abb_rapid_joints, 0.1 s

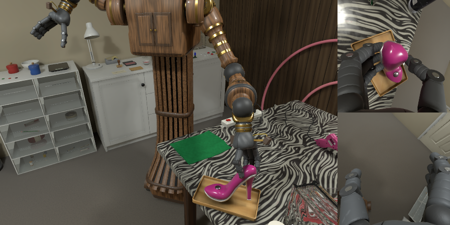R joints 10 117 144 -110 64 -30, 469 -381 1322, 64 -24 -73, -2 -96 29, 126, tips 0 -75 145, 23 74 147, 0 74 147, -23 74 147. L joints 17 30 73 -157 63 -34, 642 521 905, 47 16 -87, 80 -48 35, 40, tips 0 29 144, 23 -25 146, 0 -29 146, -23 -25 146. Torso joints 893. Camera 1365 512 1520, -83 -31 -47, -33 94 -5
T_ROB_R: MoveAbsJ [9.8,116.9,143.8,-110.2,64.4,-30.3], vmax, fine, tool0;
T_ROB_R: g_MoveTo 126.1;
T_ROB_R: Set_thumb [0.0,-75.3,145.1];
T_ROB_R: Set_index [23.0,73.6,146.7];
T_ROB_R: Set_middle [0.0,73.6,146.7];
T_ROB_R: Set_ring [-23.0,73.6,146.7];
T_ROB_L: MoveAbsJ [17.4,30.4,73.1,-156.8,63.2,-34.0], vmax, fine, tool0;
T_ROB_L: g_MoveTo 40.1;
T_ROB_L: Set_thumb [0.0,28.8,144.4];
T_ROB_L: Set_index [23.0,-25.0,145.7];
T_ROB_L: Set_middle [0.0,-29.0,146.4];
T_ROB_L: Set_ring [-23.0,-24.9,146.1];
Set_torso [892.7];

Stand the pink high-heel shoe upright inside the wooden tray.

T_ROB_R: MoveAbsJ [9.9,116.9,143.9,-110.1,64.3,-30.3], vmax, fine, tool0;
T_ROB_L: MoveAbsJ [17.5,31.6,71.7,-152.1,62.8,-37.0], vmax, fine, tool0;
T_ROB_L: g_MoveTo 25.3;
T_ROB_L: Set_thumb [0.0,2.4,134.7];
T_ROB_L: Set_index [23.0,-13.5,142.6];
T_ROB_L: Set_middle [0.0,-11.3,141.5];
T_ROB_L: Set_ring [-23.0,-12.7,142.8];
